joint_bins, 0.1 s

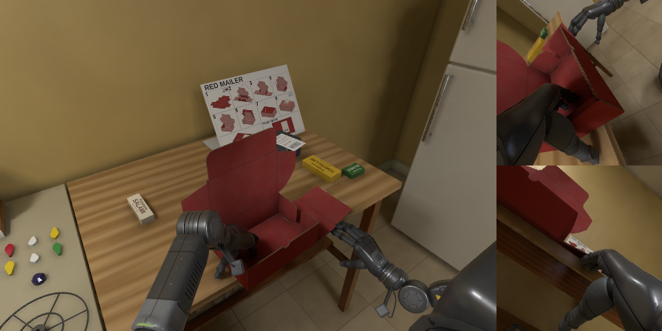R joints -6 36 -45 87 -116 -51 145, 401 -203 784, 87 13 -47, 46 7 88, 96, tips 15 -13 123, 21 107 123, 4 104 125, -13 108 121, -27 102 103. L joints 44 34 -54 93 69 -65 -43, 466 104 858, 14 8 -99, -14 99 6, 96, tips 15 10 124, 20 -104 125, 3 -106 124, -13 -96 121, -28 -96 106. Torso joints 352. Base. Camera 31 328 1496, 70 -43 -57, -53 -85 -2

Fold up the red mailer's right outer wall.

126 130 130 134 131 131 123 255 128 128 128 128 128 128 128 129 128 128 128 128 128 128 128 128 128 128 128 128 128 128 225 128 128 128 128 128 128 128 128 128 128 128 128 128 128 128 128 128 128 128
